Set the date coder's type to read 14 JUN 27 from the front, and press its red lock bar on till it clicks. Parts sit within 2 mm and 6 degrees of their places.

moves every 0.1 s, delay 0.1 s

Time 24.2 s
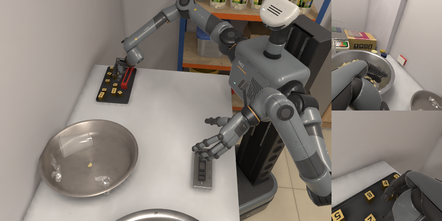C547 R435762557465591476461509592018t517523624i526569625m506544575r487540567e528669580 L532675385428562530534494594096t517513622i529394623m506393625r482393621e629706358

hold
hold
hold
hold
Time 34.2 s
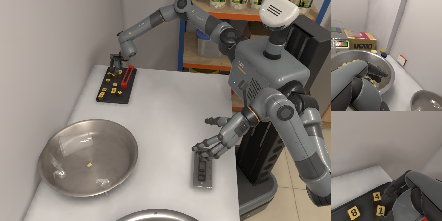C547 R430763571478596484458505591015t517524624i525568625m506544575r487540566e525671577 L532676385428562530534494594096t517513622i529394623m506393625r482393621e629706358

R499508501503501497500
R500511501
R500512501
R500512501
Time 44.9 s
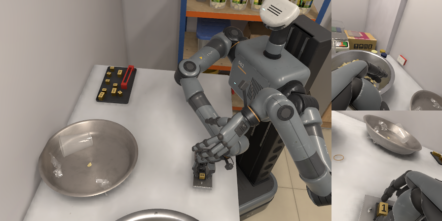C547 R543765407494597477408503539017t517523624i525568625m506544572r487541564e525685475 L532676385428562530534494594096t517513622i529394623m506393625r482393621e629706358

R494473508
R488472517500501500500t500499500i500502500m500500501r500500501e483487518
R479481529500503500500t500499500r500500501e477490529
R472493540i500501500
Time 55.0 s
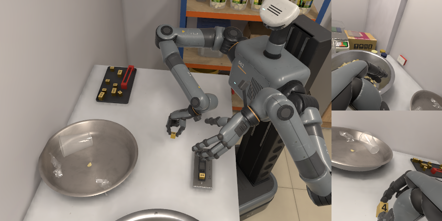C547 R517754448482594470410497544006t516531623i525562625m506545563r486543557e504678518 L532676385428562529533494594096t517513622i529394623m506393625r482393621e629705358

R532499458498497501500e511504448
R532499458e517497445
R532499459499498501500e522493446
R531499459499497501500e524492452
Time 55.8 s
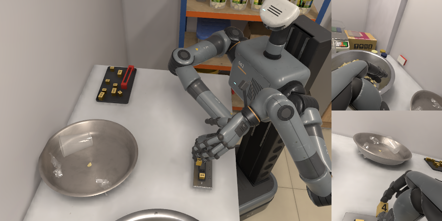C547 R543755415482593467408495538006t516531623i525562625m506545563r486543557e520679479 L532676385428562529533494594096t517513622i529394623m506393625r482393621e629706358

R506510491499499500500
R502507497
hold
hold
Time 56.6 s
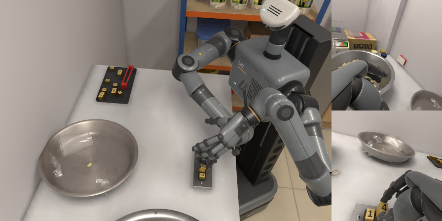C547 R544760413481592465408495539006t516531623i525562625m506545563r486543557e523682477 L532676385428562530534494594096t517513622i529394623m506393625r482393621e629706358

R500509500
R500507501
R500504501
R501502501
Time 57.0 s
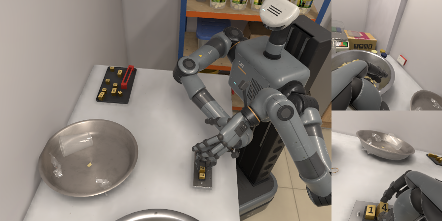C547 R544763413480592465408495540006t516531623i525562625m506545563r486543557e524684476 L532676385428562530534494594096t517513622i529394623m506393625r482393621e629706358

R502501501
R503501502501500499500
R502501501502500498500
R499502499504500494500
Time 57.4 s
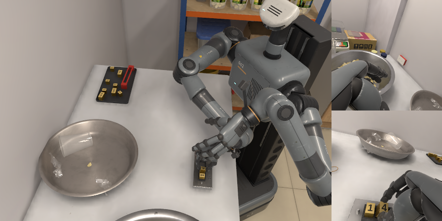C547 R545763413481592466408496540006t517531623i525562625m506545563r486543557e524685476 L532676385427562530534494594096t517513622i529394623m506393625r482393621e629706358

R497502498507500491500
R496504498507500492500
R497504498506500494500
R498503499
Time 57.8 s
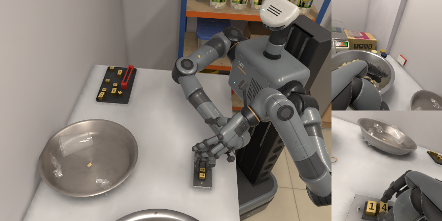C547 R544765412492597476408502540006t517531623i525562625m506545563r486543557e522686477 L532676385428562530534494594096t517513622i529394623m506393625r482393621e629706358

R499503500502500499500
R499502500501500499500
hold
hold
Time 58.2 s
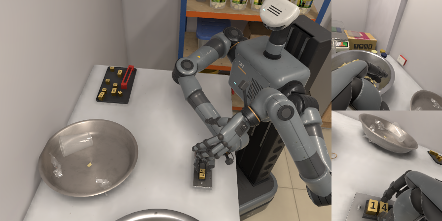C547 R544766412493597477408503540006t517531623i525562625m506545563r486543557e522686477 L532675385427562530534494594096t517513622i529394623m506393625r482393621e629706358

Rt504516495i499484494
Rt501506499i499494499
Rt500499500i500501500
Rt500499500i500501500
Rt500499500i500502500
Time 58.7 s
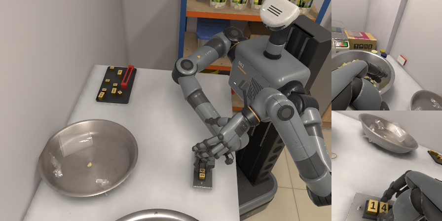C547 R544766412493597477408503540008t517529624i525563625m506545563r486543557e522686477 L532675385427562530534494594096t517513622i529394623m506393625r482393621e629706358

Rt500498500i500502500
Rt500495500i500505500m500500502r500499501
Rm500499505r500499505
Ri500503500m500498507r500497507
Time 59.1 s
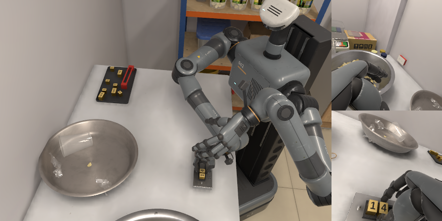C547 R544766412493597477408503540014t516525624i525567625m506545564r486542557e522686477 L532676385428562530534494594096t517513622i529394623m506393625r482393621e628706358

Rt500499500m500499508r500498507
R500498500m500500506r500499505
R500490500m500501504r500500503
R499481501
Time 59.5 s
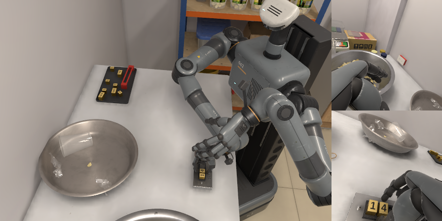C547 R544766412493597477408503540016t516523624i525569625m506543572r487540565e522686477 L532676385428562530534494594096t517513622i529394623m506393625r482393621e628706358

R495474507m500500501r500500501
R489472514
R480481526502499500500e480487527
R471492536
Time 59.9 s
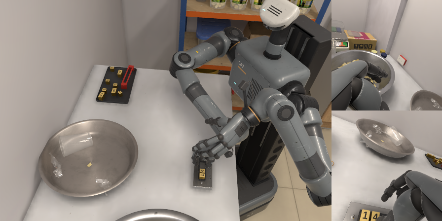C547 R540755416493597477408503539017t516523624i525569625m506544574r487540566e516679485 L532676385427562530534494594096t517513622i529394623m506393625r482393621e629706358

R467499540502500500500
R467500541503500500500
R468501542503499499500
R468501541503499499500
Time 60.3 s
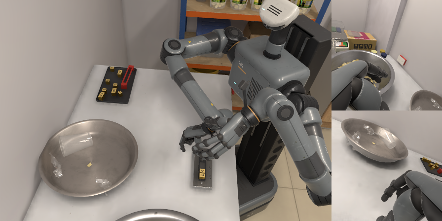C547 R528754432493598480408502539017t516523624i525569625m506544575r487540567e509675498 L532676385428562530534494594096t517513622i529394623m506393625r482393621e629706358

R467501542
R467500542502500500500
R467500542503500500500
R468500541503500500500
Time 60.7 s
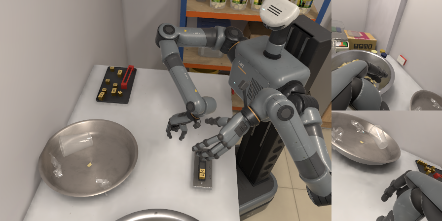C547 R512754452495598483407502538017t516523624i525569625m506544575r487540567e504669525 L532676385427562530534494594096t517513622i529394623m506393625r482393621e629706358

R468500541503499500500
R467501541
R467501541502500500500
R467500542503500500500
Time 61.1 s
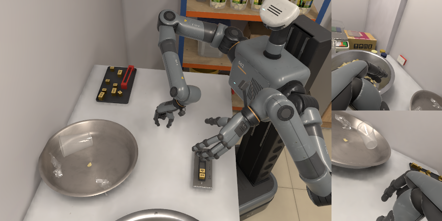C547 R498754470495599486407500537017t516523624i525569625m506544575r487540567e507666546 L532676385427562530534494594096t517513622i529394623m506393625r482393621e629706358

R468500542
R468500541502499500500
R467501542503499500500
R467500542503500500500
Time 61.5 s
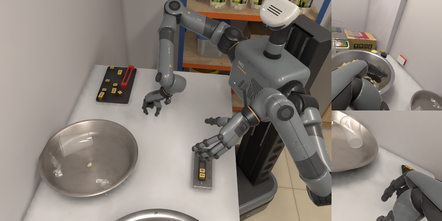C547 R484755488496599490407500536017t516523624i525569625m506544575r487540567e515664563 L532675385428562530534494594096t517513622i529394623m506393625r482393621e629706358

R468501542502500500500
R467500541502500500500
R467500541502500500500
R468501542502499500500
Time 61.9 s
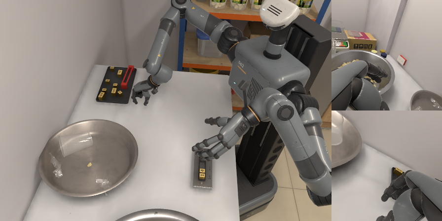C547 R469755506496600493407499535017t516523624i525569625m506544575r487540567e523664574 L532675385428562530534494594096t517513622i529394623m506393625r482393621e629706358

R468501542502499500500
R468500541502500500500
R468500541502500500500
R467500542502500500500
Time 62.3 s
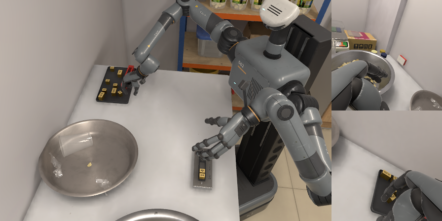C547 R455755524497600496406498535017t516523624i525569625m506544575r487540567e528665579 L532675385428562530534494594096t517513622i529394623m506393625r482393621e629706358

R468500541502499500500e503499502
R470501539502499500500
R474503533502500501500
R480508526502500501500
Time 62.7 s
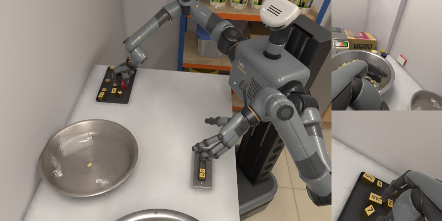C547 R441756541497600499406498534017t516523624i525569625m506544575r487540567e529665579 L532675385428562530534494594096t517513622i529394623m506393625r482393621e629706358

R488512515
R496514505
R500509500
R501503500
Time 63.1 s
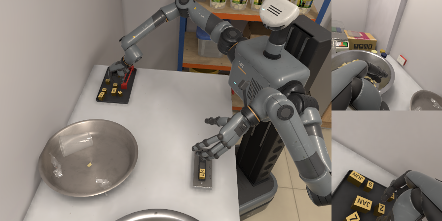C547 R437760546497600500406497533017t516523624i525569625m506544575r487540567e527667578 L532675385428562530534494594096t517513622i529394623m506393625r482393621e629706358

R501500500500500500500
hold
R499500501
R495504505
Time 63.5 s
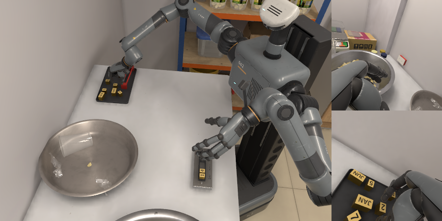C547 R437761546497600500406497534017t516523624i525569625m506544575r487540567e526667578 L532675385428562530534494594096t517513622i529394623m506393625r482393621e629706358

R491508509
R490511510
R492513510
R495513505
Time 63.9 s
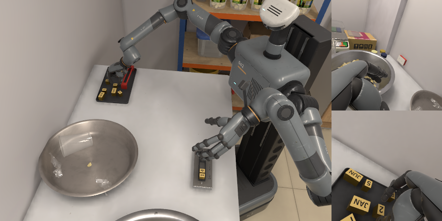C547 R433765550497600500406497533017t516523624i525569625m506544575r487540567e524669576 L532675385428562530534494594096t517513622i529394623m506393625r482393621e629706358

R498513502
R500510500
R500507501
R500503501
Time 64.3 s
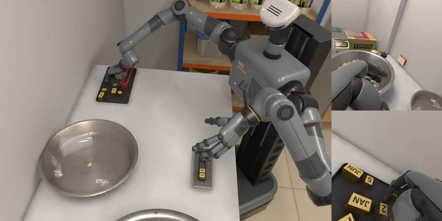C547 R433770551497600500406497534016t516524624i525569625m506544575r487540567e522671575 L532676385428562530534494594096t517513622i529394623m506393625r482393621e629706358

hold
hold
Rt501504500i500496500
Rt500506500i499494500
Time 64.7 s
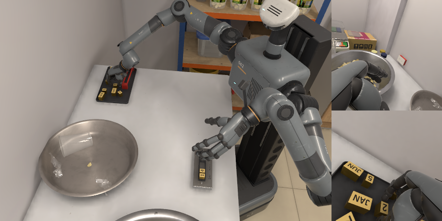C547 R432770551497600500406497534016t516524624i525568625m506544575r487540567e522672575 L532675385428562530534494594096t517513622i529394623m506393625r482393621e629706358

Rt500506500
Rt500505500i499494500
Rt500501500i500498500
Rt501508498i499491497m500500499r500500499
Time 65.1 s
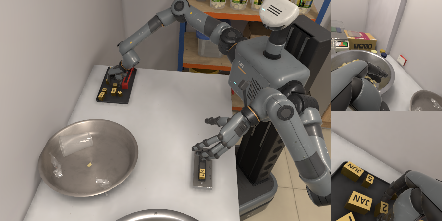C547 R432770551497600500406497534009t516529624i525563626m506544575r487540567e522672575 L532675385428562530534494594096t517513622i529394623m506393625r482393621e629706358

Rt502516495i499484494m500500497r500500497
Rt502522492i498479491
Rt503521493m500500497r500500497
Rt504521493i498479491m500500497r500500497
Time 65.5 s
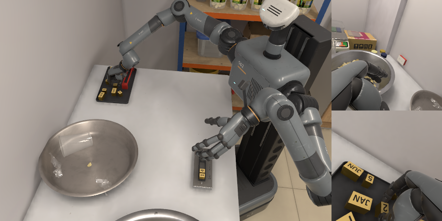C547 R432770551497600500406497534005t514531623i525562625m506544572r487540564e522672575 L532676385428562530534494594096t517513622i529394623m506393625r482393621e629706358

Rm500500497r500500497
Rt506521493m500500497r500500497
hold
R500498499m500500497r500501497
R500490499
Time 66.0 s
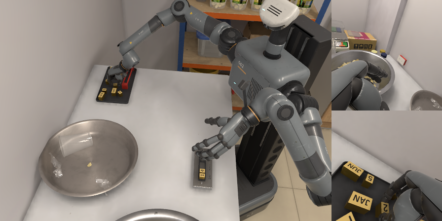C547 R432770551497600500406497534006t514531623i525561625m506544568r487540560e522671575 L532675385428562530534494594096t517513622i529394623m506393625r482393621e629706358

R500480499
R503470498500502500500m500500497r500501498
R507466494499505500500
R513473486499511500500
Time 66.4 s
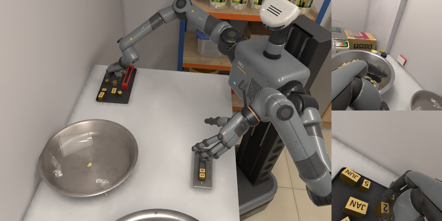C547 R433761550497600500407497536006t514531623i525561625m506544565r487542557e526667578 L532676385428562530534494594096t517513622i529394623m506393625r482393621e629706358

R519484478500516501500t507521493m500501499r500501500
R521493475500518501500e494493492
R522497474500519501500
R522499474500519501500
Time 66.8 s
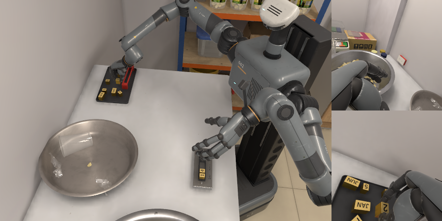C547 R441754541495600499417496556006t515531623i525562625m506545563r486543557e525665576 L532676385428562530533494594096t517513622i529394623m506393625r482393621e629706358

R523500475500518501500
R523500474500518500500
R523501474500519500500
R522501474500519501500
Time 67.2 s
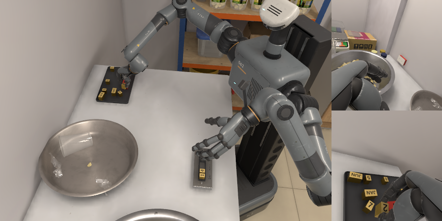C547 R451754531494600501436496576006t515531623i525562625m506545563r486543557e520665570 L532675385428562529534494594096t517513622i529394623m506393625r482393621e629706358

R522500474500519501500
R523500475500518500500
R523501475500518500500
R523501474500518501500e486503476
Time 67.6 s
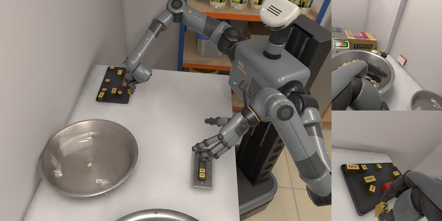C547 R461754520493600502459495591006t515531623i525562625m506545563r486543557e514666561 L532676385428562530533494594096t517513622i529394623m506393625r482393621e629706358

R523500474500519501500e487503475
R522499475500519500500
R522500475501518500500
R523500475501518501500
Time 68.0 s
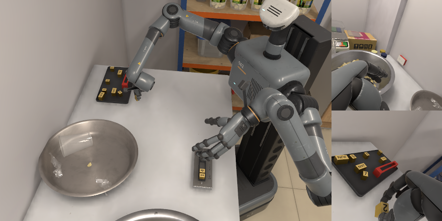C547 R469754510492600504483495598006t515531623i525562625m506545563r486543557e510668554 L532676385428562530533494594096t517513622i529394623m506393625r482393621e628706358

R523500475500518501500t507521493
R522500475500518501500
R522500475500518500500
R522500475500518500500e494503474
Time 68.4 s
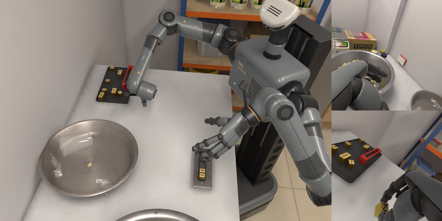C547 R480754498492599507513494599007t516530623i525562625m506545563r486543557e505673542 L532675385428562529533494594096t517513622i529394623m506393625r482393621e628706358

R521500477501517500500e496498476
R513499485500511501500
R504499495500504500500
hold
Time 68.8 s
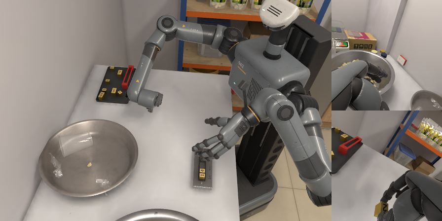C547 R488754490493599510533493594007t517530624i525562625m506545563r486543557e504672535 L532676385428562530533494594096t517513622i529394623m506393625r482393621e628706358

hold
hold
hold
R510500489500507501500e499497489
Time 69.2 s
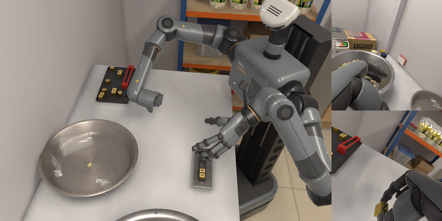C547 R487754491494599510533493594007t517530624i525562625m506545563r486543557e504672535 L532676385428562530534494594096t517513622i529394623m506393625r482393621e628706358

R519500479500515501500e498499480
R522499474501518501500e498504480
R522499475501519500500e498509483
R522500475500519500500e499508486
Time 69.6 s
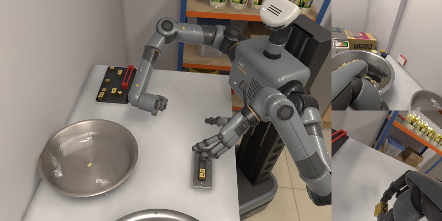C547 R495754482495599512552492585007t517530624i525562625m506545563r486543557e503674527 L532676385428562530534494594096t517513622i529394623m506393625r482393621e629705358

R522500476500518500500e499510486
R523499476501518500500e500509489
R522499475501519501500
R522500475501519500500
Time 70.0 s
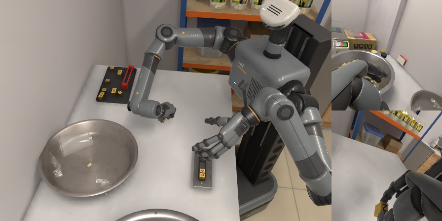C547 R505754472498599515574492567007t517530624i525562625m506545563r486543557e503678521 L532676385428562530534494594096t517513622i529394623m506393625r482393621e628706358

R522499475500518500500
R522500475500518500500
R522500476501518500500
R522500476501518500500
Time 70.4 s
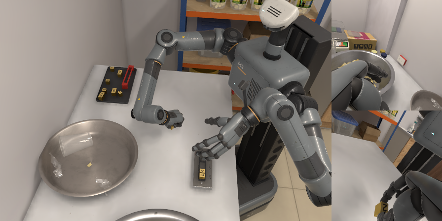C547 R515754461502599516589491544007t517530624i525562625m506545563r486543557e504681517 L532675385428562530534494594096t517513622i529394623m506393625r482393621e628706358

R522500475500518500500
R522500475500519500500
R522499476500519499500
R522499476500518499500
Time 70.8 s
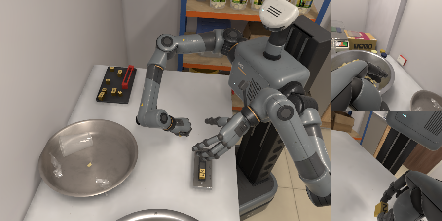C547 R523754451505598517597491521007t517530624i525562625m506545563r486543557e504683515 L532676385428562530534494594096t517513622i529394623m506393625r482393621e628706358

R522500475500518500500
R522500476500518500500
R522499476500518499500
R522499476500518499500
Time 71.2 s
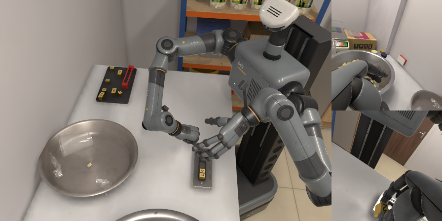C547 R534754439511598516599490491007t517530624i525562625m506545563r486543557e504686512 L532676385428562530534494594096t517513622i529394623m506393625r482393621e628706358

R521500477500518499500
R518501480500515500500
R515503484500512500500
R509507490499508500500
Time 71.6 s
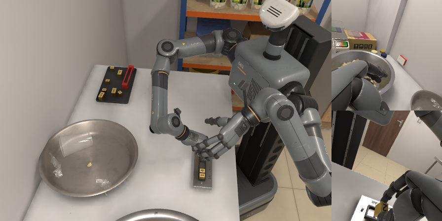C547 R543754430515598514594490467007t517530624i525562625m506545563r486543557e505688510 L532676385428562530534494594096t517513622i529394623m506393625r482393621e628706358

R505510495499505500500t504521493
R502507498
R501503500
hold
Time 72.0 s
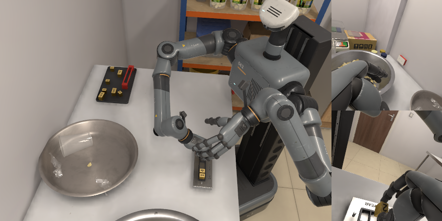C547 R545757428517598512592489461007t516530623i525562625m506545563r486543557e505689510 L532676385428562530534494594096t517513622i529394623m506393625r482393621e628706358

hold
R500505501500501499500
R501510501
R501511501
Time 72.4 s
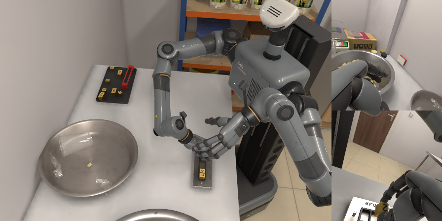C547 R545759428517598512591489460007t516530623i525562625m506545563r486543557e505691511 L532675385427562530534494594096t517513622i529394623m506393625r482393621e628706358

R500509500
R500507500
R500505500
R499502500
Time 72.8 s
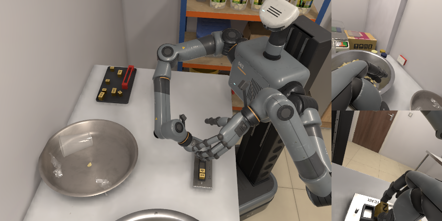C547 R545763428518598512591489460007t516530623i525562625m506545563r486543557e505693510 L532676385428562530534494594096t517513622i529394623m506393625r482393621e628706358

R498501499
R498501499499501501500
R498501499498501502500
R501501501495500505500
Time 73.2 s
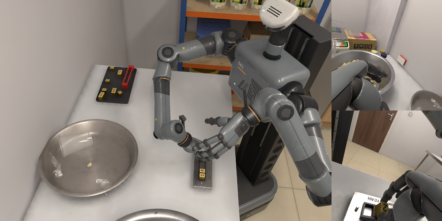C547 R544763427517598511591489460007t516530623i525562625m506545563r486543557e505693510 L532676385428562530534494594096t517513622i529394623m506393625r482393621e628706358

R503503503492500508500
R503505503493500508500
R503505503495500506500
R502504502497500504500
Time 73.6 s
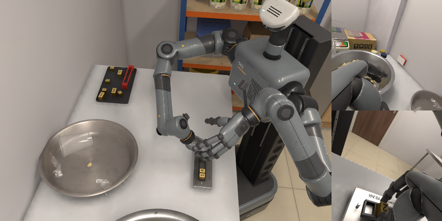C547 R545765428507600502592495461007t516530623i525562625m506545563r486543557e504690514 L532675385428562530534494594096t517513622i529394623m506393625r482393621e628706358

R501502501498500502500
hold
hold
hold
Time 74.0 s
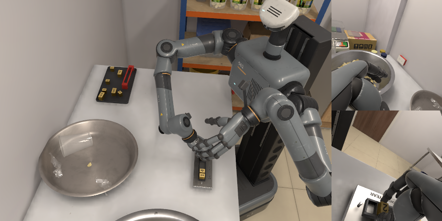C547 R545766428504600499592496461008t516529624i525563625m506545563r486543557e504690515 L532675385428562530534494594096t517513622i529394623m506393625r482393621e628706358

Rt502511497i499489496
Rt500499500i500499500
Ri500501500
Rt500498500i500501500
R500501500t500498500i500502500
Rt500498500i500502500
Rt501496500i501505500m500499504r500499504
Rm500498507r500499505
